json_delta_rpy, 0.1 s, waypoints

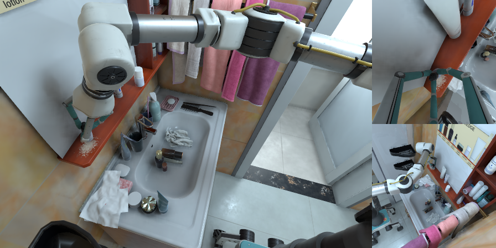R 792 -54 465, 49 -4 -87, -87 5 -50, 15, tips 0 -12 198, 13 7 199, -13 6 199. Base. Camera 453 211 895, 13 -65 -75, -96 -27 6

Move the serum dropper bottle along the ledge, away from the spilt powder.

{"arm": {"position": {"x": -4.8, "y": -1.3, "z": 15.0}, "rotation": {"roll": 0.2, "pitch": -0.2, "yaw": 0.0}, "grip": 0.00, "thumb": {"thumb_x": 0.0, "thumb_y": 10.9, "thumb_z": -3.5}, "index": {"index_x": -17.6, "index_y": -9.6, "index_z": -6.7}, "middle": {"middle_x": 19.0, "middle_y": -8.0, "middle_z": -7.0}}, "base": {"forward": 0.1, "left": 0.3, "turn_left": 0.0}}
